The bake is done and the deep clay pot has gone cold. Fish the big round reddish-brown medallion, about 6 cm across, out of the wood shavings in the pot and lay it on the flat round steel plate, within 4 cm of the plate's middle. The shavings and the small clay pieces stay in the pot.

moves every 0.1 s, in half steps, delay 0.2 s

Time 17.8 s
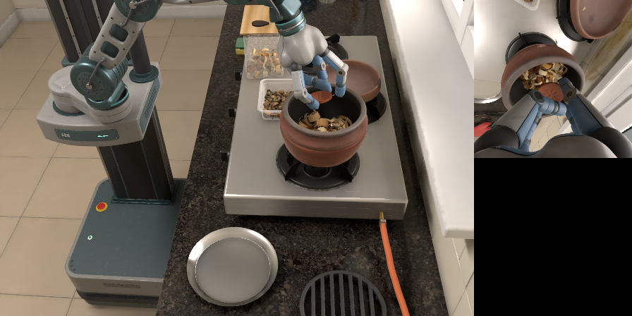C544 R537662462539591484580458458008t500519635i530500669m500545658r461500657e442612490

R493484505
R498494503
hold
hold
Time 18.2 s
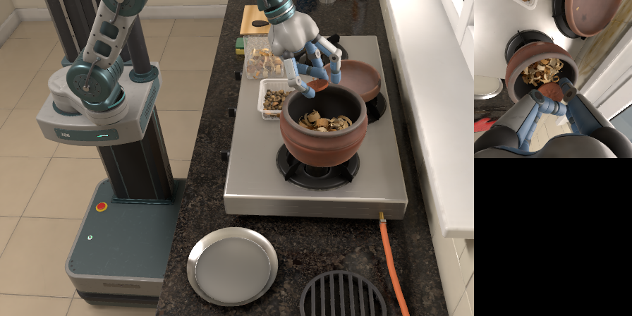C544 R535657463543589482578454459008t500519635i530500669m500545658r461500657e438610490

R487498484501502498500
R472500465500504497500
R455500444501506496500
R444500435501508496500
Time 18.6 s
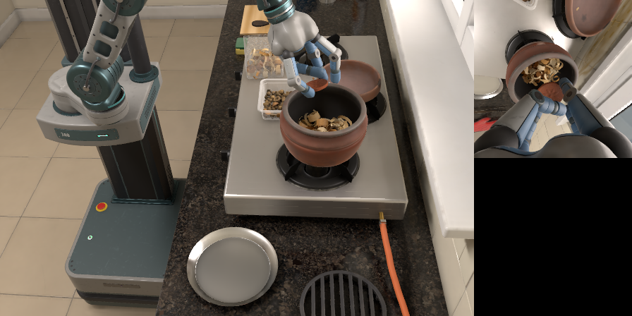C544 R535657462543588482578454458008t500519635i530500669m500545658r461500657e437610490

R432504421501510496500
R426508410501510496500
R420512404502512497500
R419518405502512497500
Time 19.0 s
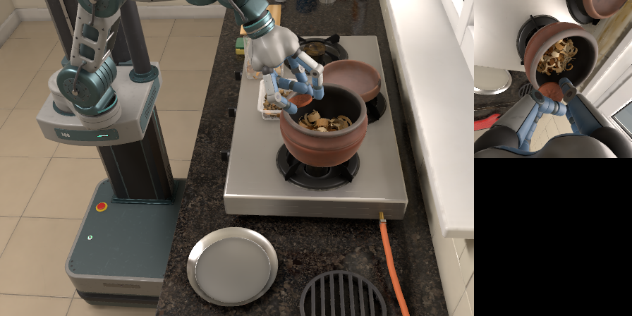C544 R521658445545587479573451453008t500519635i530500669m500545658r461500657e422606481

R421528407502512497500
R423538411504512498500
R426554416506512499500
R432570425504512501500
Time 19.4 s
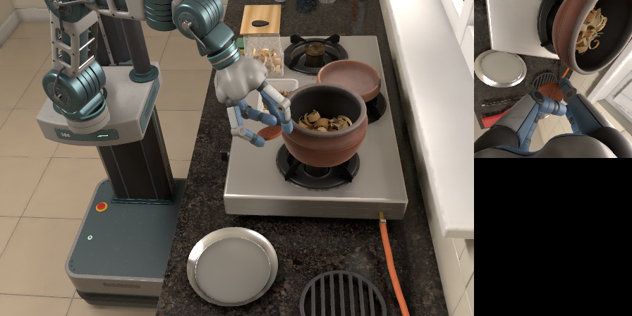C544 R506662428545586476568450447008t500519635i530500669m500545658r461500657e413605476

R443588437506512502500
R454600448506510505500
R467608458509508507500
R475610467509506507500
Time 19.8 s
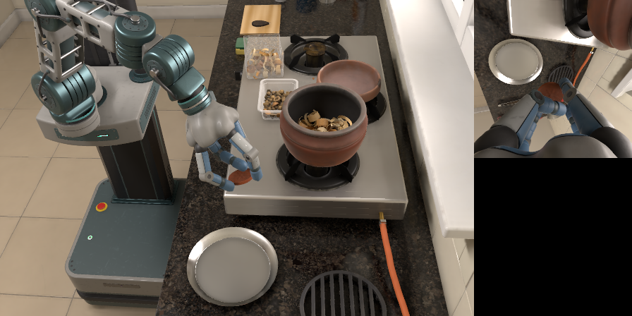C544 R491679410542588476563453438008t500519635i530500669m500545658r461500657e407607467

R481606475509506507500
R489598481508504509500
R497586488507502508500
R499576492508500506500
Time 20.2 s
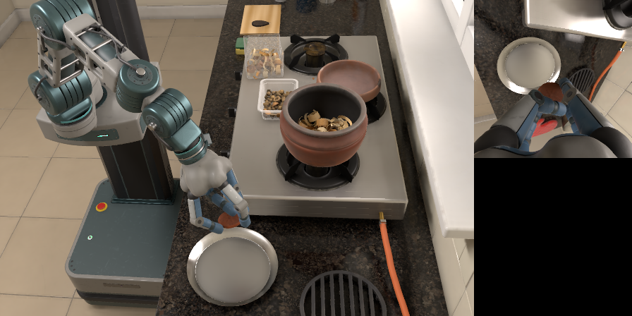C544 R486703403536591481562462432008t500519635i530500669m500545658r461500657e414614457

R499562494506500505500
R499552494505502504500
R502540497503500502500
R501530498503500502500
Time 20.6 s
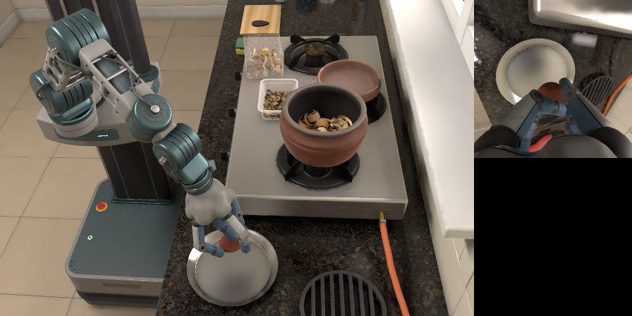C544 R485718402531594486564468430008t500519635i530500669m500545658r461500657e419621452

R500514500
R500504500
hold
hold
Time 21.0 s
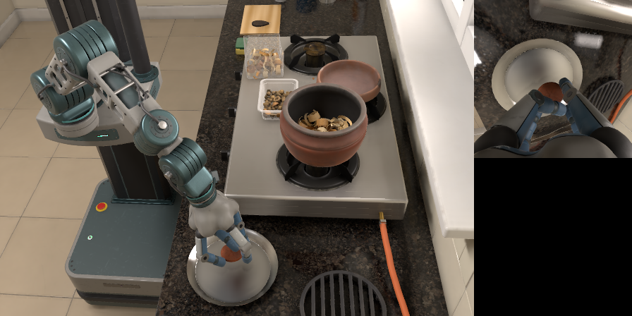C544 R486724401530595487564470429008t500519635i530500669m500545658r461500657e421623450

R500514500
R500528500499500502500
R500536500
R500536500
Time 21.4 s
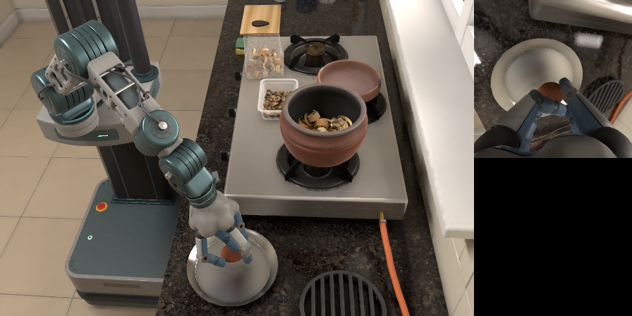C544 R485726401530595487564470429008t500519635i530500669m500545658r461500657e422624449

R499534502
R500528500
R500520500
R498514499
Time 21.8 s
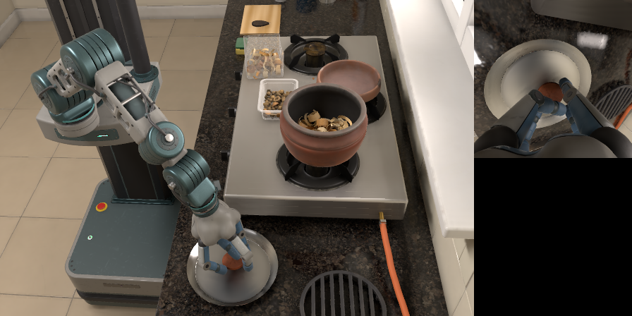C544 R486732401529595487564471429008t500519635i530500669m500545658r461500657e424627448

Rr497500501
Rr495500501
Rr493500502
Rr491500502
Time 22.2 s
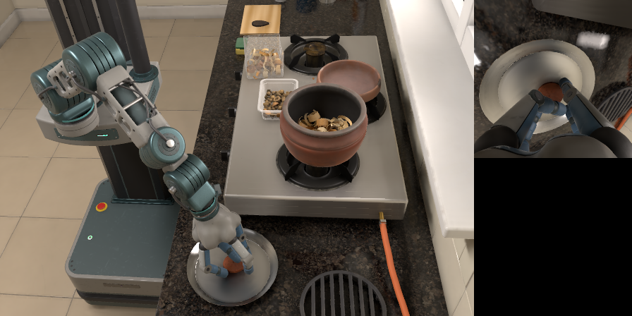C544 R486735401530595487564470429008t500519635i530500669m500545658r461500657e424628447

Ri501500500r485500501
Rr482500502
Ri501500500r482500502
R497510500r482500501
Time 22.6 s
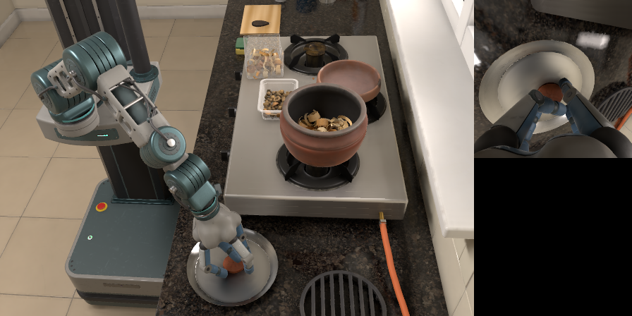C544 R486735401530595487564470430008t500519635i529500669m500545658r458500657e425628448

Rr482500501
Rr482500501
Rr482500500
hold
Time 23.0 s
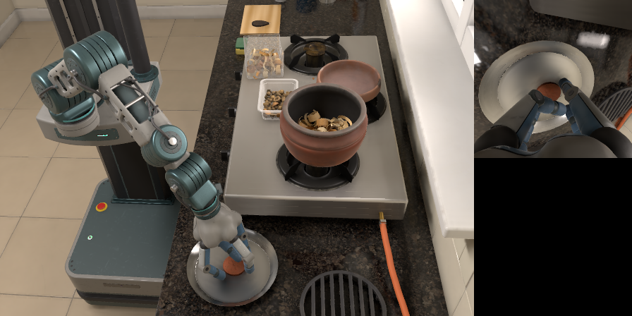C544 R486734402529595486564470430008t500519635i529500668m500545658r449500657e425628448

hold
hold
R496498499
R496484502
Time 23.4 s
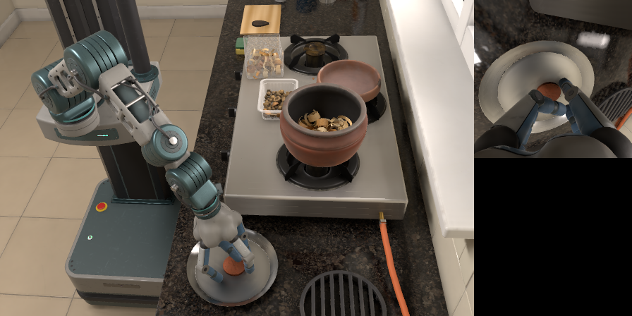C544 R486734402529595486565470430008t500519635i529500668m500545658r442500657e425628448

R496462505r498500500
R495442509498500496500
R489428514495500493500
R479424519493500492500
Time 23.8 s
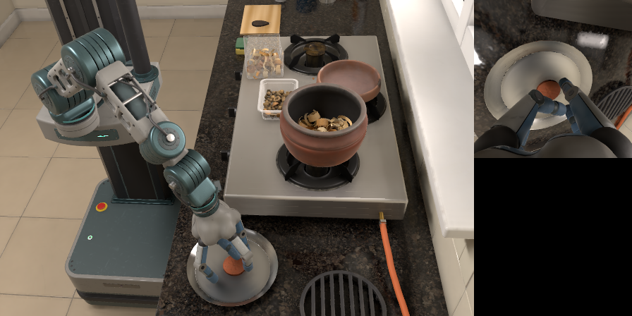C544 R485731402529595486564470429008t500519635i530500669m500545658r433500657e423626449

R474426523491500493500
R475434526489500491500
R477444525492500491500
R480452522493500492500
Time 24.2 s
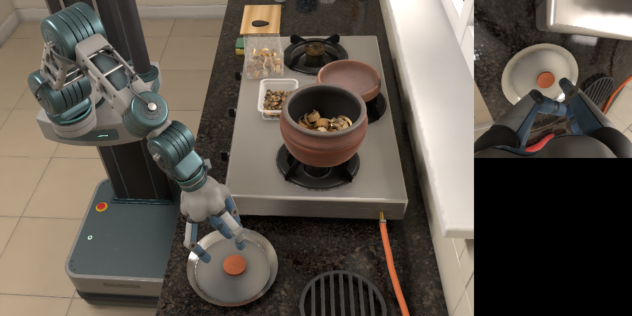C544 R481713406535592480562461432008t500519635i530500669m500545658r436500657e411612459

R482460519494498495500
R486468517495500496500
R493482509497500498500
hold
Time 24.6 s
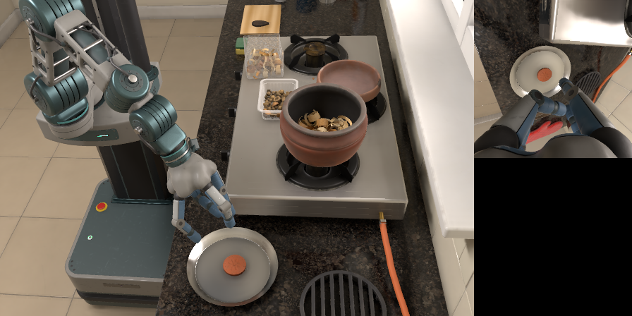C544 R477703411540588475560454434008t500519635i530500669m500545658r436500657e403607466

hold
hold
hold
hold
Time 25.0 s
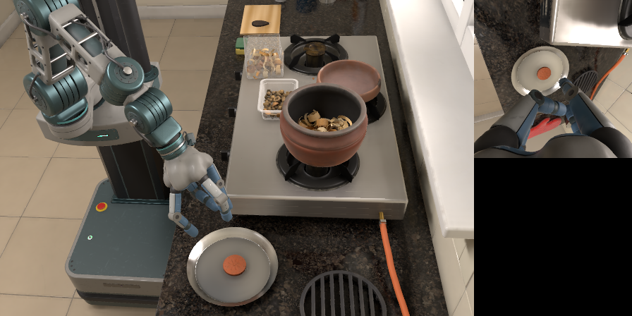C544 R477702412541588474560453435008t500519635i530500669m500545658r436500657e403606467

hold
hold
hold
hold
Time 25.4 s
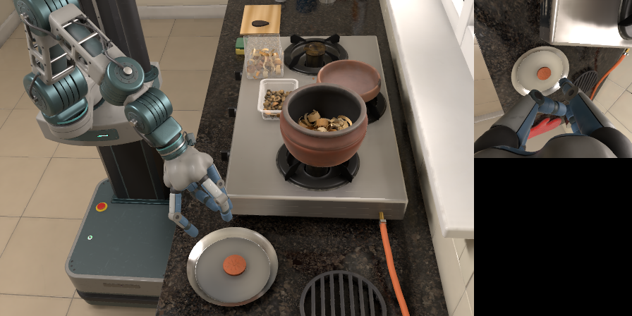C544 R477702412541588474560453435008t500519635i530500669m500545658r436500657e403606466

hold
hold
hold
hold
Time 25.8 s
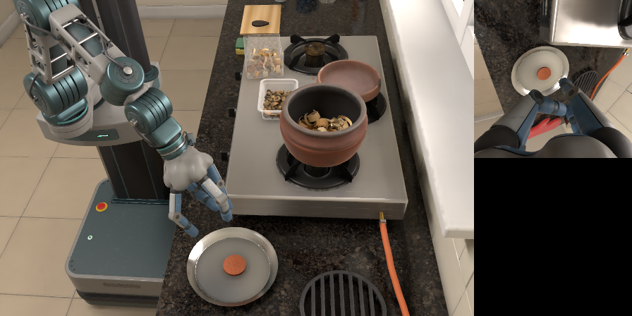C544 R477702412541588474560453435008t500519635i530500669m500545658r436500657e403606466

hold
hold
hold
hold
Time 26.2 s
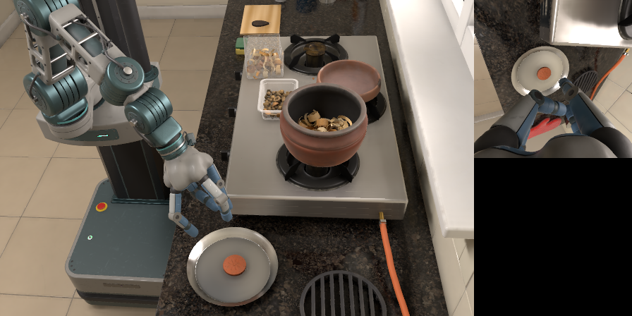C544 R477702412541588474560453435008t500519635i530500669m500545658r436500657e403606466

done
